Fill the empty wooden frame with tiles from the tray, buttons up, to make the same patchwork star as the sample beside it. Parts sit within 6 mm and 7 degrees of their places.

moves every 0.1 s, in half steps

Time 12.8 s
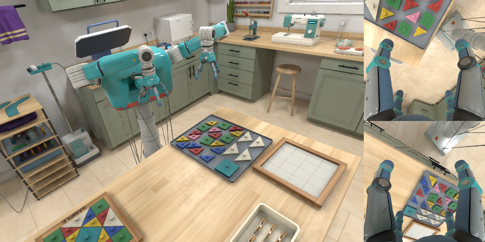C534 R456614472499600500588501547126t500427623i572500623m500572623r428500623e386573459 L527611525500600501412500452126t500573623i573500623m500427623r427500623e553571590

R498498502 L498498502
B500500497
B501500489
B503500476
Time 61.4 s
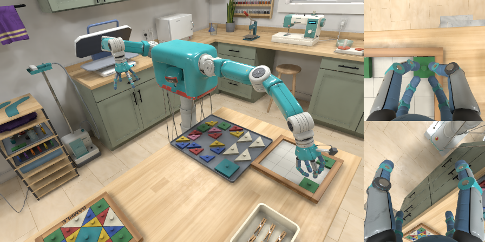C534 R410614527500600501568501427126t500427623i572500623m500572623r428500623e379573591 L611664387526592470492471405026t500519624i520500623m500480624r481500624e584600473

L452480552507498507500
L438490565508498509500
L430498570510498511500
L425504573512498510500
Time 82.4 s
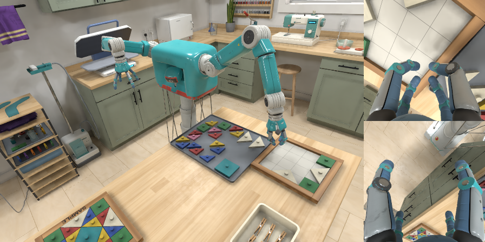C534 R410614527500600501568501427126t500427623i572500623m500572623r428500623e379573591 L596668440514598488416505445025t500520623i520500623m500481623r480500623e577558487

L430496582504468512500
L432498582506468511500
L432500582506468513500
L436502577506468513500
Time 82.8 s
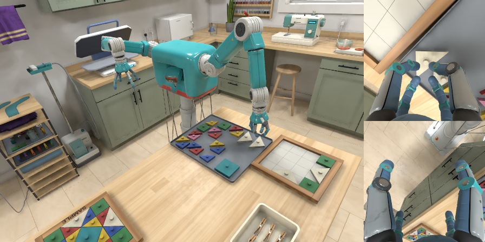C534 R410614527500600501568501427126t500427623i572500623m500572623r428500623e379573591 L581668459508600494432501427025t500520623i520500623m500481623r480500623e569550491

L443504570508468513500
L454508556508472511500
L468512540506478509500
L483508521503486508500
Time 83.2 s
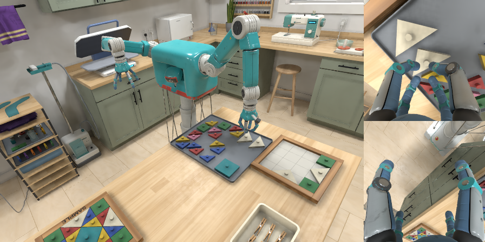C534 R410614527500600501568501427126t500427623i572500623m500572623r428500623e379573591 L571670470501600500448500415025t500520623i520500623m500481623r480500623e566548491

L495502507
hold
hold
L500516498
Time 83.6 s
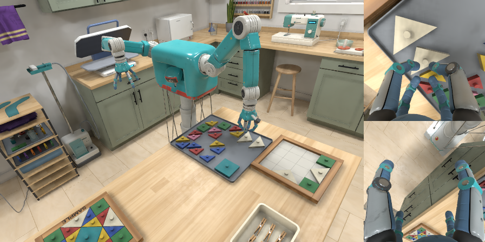C534 R410614527500600501568501427126t500427623i572500623m500572623r428500623e379573591 L571671470500600500448500414025t500520623i520500623m500481623r480500623e567548491

L498534498
L500540500
L502534500t500495500i495500500m500504500r504500500
L500524500i494500500r505500500
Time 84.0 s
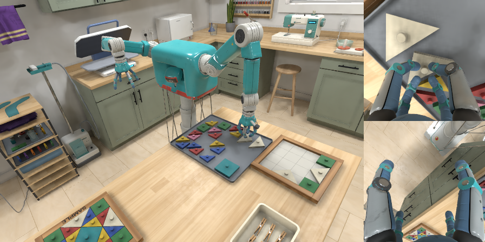C534 R410614527500600501568501427126t500427623i572500623m500572623r428500623e379573591 L571679470500600500448500414022t500517623i518500624m500482623r481500623e568554485

L500516502t500495500m500505500r505500500
L502508502t500495500i494500500m500505500r506500500
Lt500496500m500505500r505500500
L500500500t500497499i496500498m500503499r504500498
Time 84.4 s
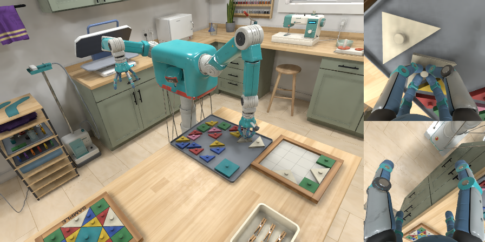C534 R410614527500600501568501427126t500427623i572500623m500572623r428500623e379573591 L571681470500600500448500414012t500512624i513500624m500487623r487500624e568557483

L500498500t500494497i491500495m500508496r508500495
L502486502t500491495i487500492m500512493r513500493
L502474502i487500493m500512493
L500460502
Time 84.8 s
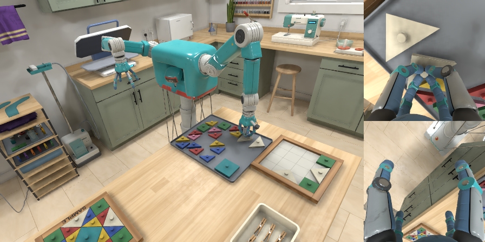C534 R410614527500600501568501427126t500427623i572500623m500572623r428500623e379573591 L571678470500600500448500414009t500511623i511500622m500488622r488500622e568555485

L502452500500504500500
L520454489502520500500
L545462476502538500500
L567472463500552500500
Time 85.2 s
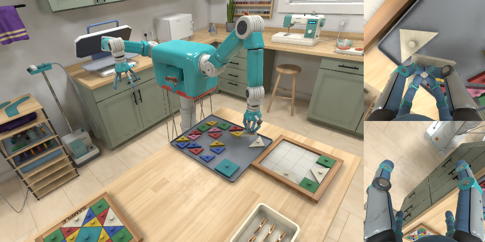C534 R410614527500600501568501427126t500427623i572500623m500572623r428500623e379573591 L577669466500600500432500427009t500511623i511500622m500488622r488500623e571549493

L584482456500562500500
L593490450500564500500
L597496446500566500500
L598500443500566500500
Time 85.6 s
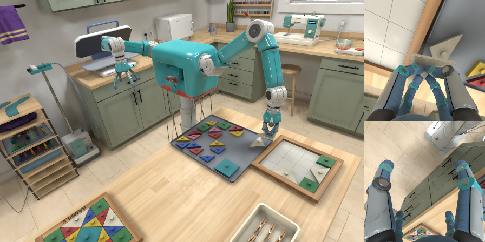C534 R410614527500600501568501427126t500427623i572500623m500572623r428500623e379573591 L598667454499600500406499467009t500511623i511500622m500488622r488500623e585556498

L600500445500566500500
L600500445498566500500
L600500445498566498500
L595506448500566498500
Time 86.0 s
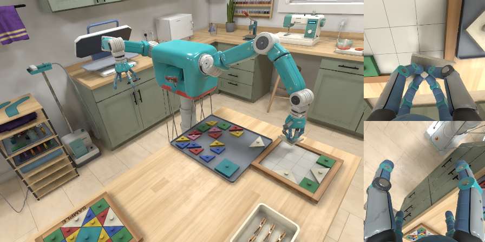C534 R410614527500600501568501427126t500427623i572500623m500572623r428500623e379573591 L619668442498600500401498516009t500511623i511500622m500488622r488500623e592568493

L584510454500564500500
L565514463500558500500
L546516472498548498500
L526520486498528498500
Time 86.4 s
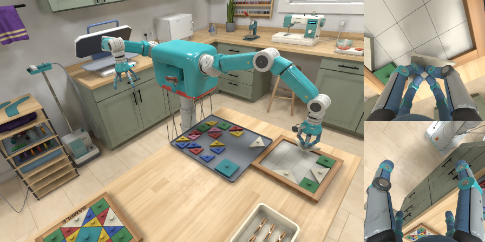C534 R410614527500600501568501427126t500427623i572500623m500572623r428500623e379573591 L632672434498600499415498553009t500511623i511500622m500488622r488500623e590583482

L512520498500510498500
L504512501500502498500
hold
hold
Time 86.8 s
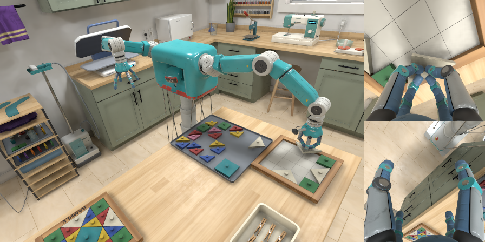C534 R410614527500600501568501427126t500427623i572500623m500572623r428500623e379573591 L632675434498600499416499554009t500511623i511500622m500488622r488500623e588586479

L500496502t500492495i489500494
hold
hold
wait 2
L500498500
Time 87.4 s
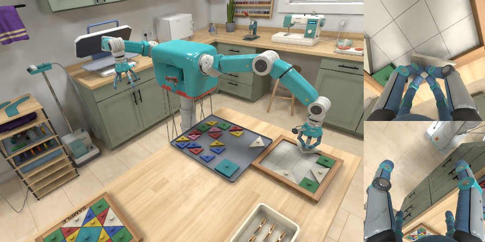C534 R410614527500600501568501427126t500427623i572500623m500572623r428500623e379573591 L632674435498600499416499554009t500511622i511500622m500488622r488500623e589586480

L498498500
hold
hold
hold
L502500500500502500500
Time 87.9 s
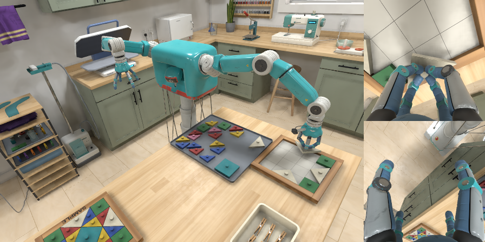C534 R410614527500600501568501427126t500427623i572500623m500572623r428500623e379573591 L632674434498600499416499554009t500511622i511500622m500488622r488500623e589585480

L502504498502506498500
L502508498502506498500
L502508500
L502508502500502500500
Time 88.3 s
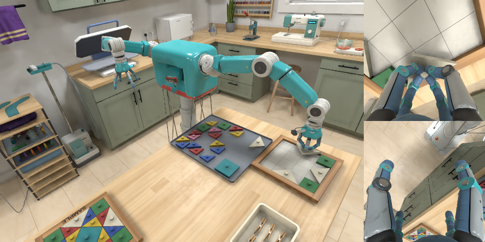C534 R410614527500600501568501427126t500427623i572500623m500572623r428500623e379573591 L632676434499600500418499557009t500511622i511500622m500488622r488500623e588587478

L500508502
L500508502
L502506502e506508501
L502506502
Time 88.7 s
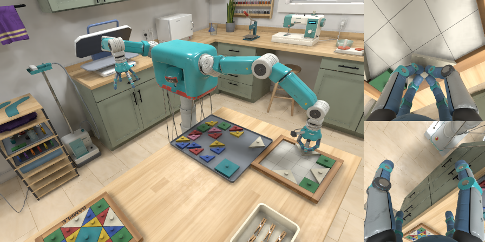C534 R410614527500600501568501427126t500427623i572500623m500572623r428500623e379573591 L632679434499600500418499558009t500511622i511500622m500488622r488500623e588589478

L503506504
L498508500
L500506500
L500498500
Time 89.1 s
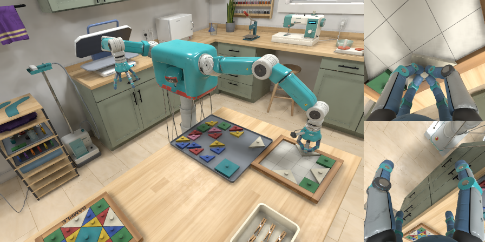C534 R410614527500600501568501427126t500427623i572500623m500572623r428500623e379573591 L632680434500600500418500558009t500511622i511500622m500488622r488500623e588590478

hold
hold
L500498502
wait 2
Lt500494497i492500496m500508496r509500495
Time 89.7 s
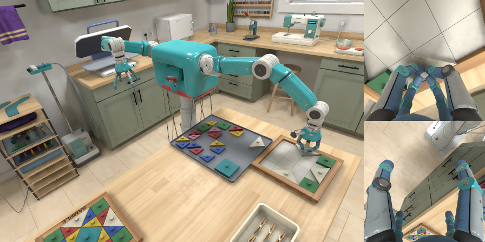C534 R410614527500600501568501427126t500427623i572500623m500572623r428500623e379573591 L632680434499600500418500558009t500511622i511500622m500488622r488500623e588590478

L500496502t500498499i498500499m500502499r503500499
L500492502t500501500i501500500m500499500r499500500
L502488500t500502500i502500500m500498500r498500500
L502478500t500503500i503500500m500497500r497500500
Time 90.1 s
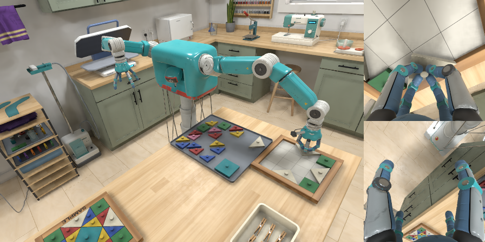C534 R410614527500600501568501427126t500427623i572500623m500572623r428500623e379573591 L632678434500600500418499558013t500513622i513500623m500486622r486500623e588589478

L498468500500498500500t500505500i505500500m500496500r495500500
L481462509500492500500t500505500i505500500m500495500r495500500
L461462521500484500500t500504500i505500500
L440466530500478500500
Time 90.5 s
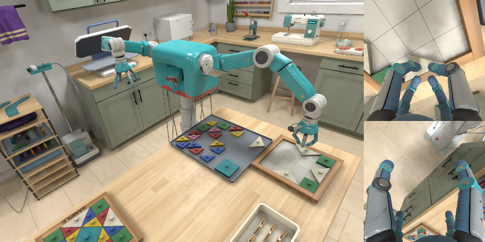C534 R410614527500600501568501427126t500427623i572500623m500572623r428500623e379573591 L626670437500600500414500550023t500518622i518500623m500482622r482500623e590579483

L421474537498476500500t500502501m500499501
L409484541498476500500m500499501
L404492544500476502500
L402498546500474502500r499500500
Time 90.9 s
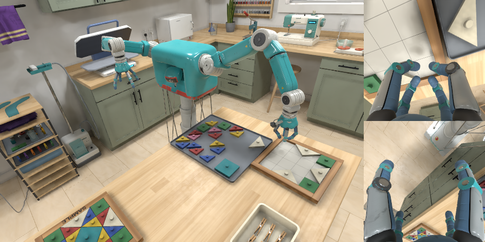C534 R410614527500600501568501427126t500427623i572500623m500572623r428500623e379573591 L607668446500600500406500534026t500520623i519500623m500480623r481500623e589564493

L404500546500474502500
L408502543500474502500
L417506540500474502500
L434510533500476502500
